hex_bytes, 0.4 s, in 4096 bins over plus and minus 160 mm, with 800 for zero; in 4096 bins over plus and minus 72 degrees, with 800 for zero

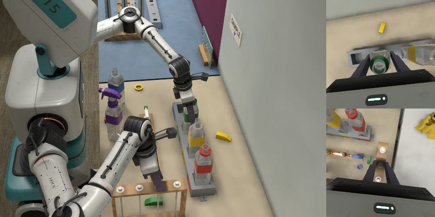R 7 1000 728, 24 97 3, 13 0 -99, 32. L 139 1110 1143, 24 97 3, 13 0 -99, 72. Base. Camera 1241, 1 68 73, 100 -2 0

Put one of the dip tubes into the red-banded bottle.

7F4802829800800800FF58008008008008008006F7800800800
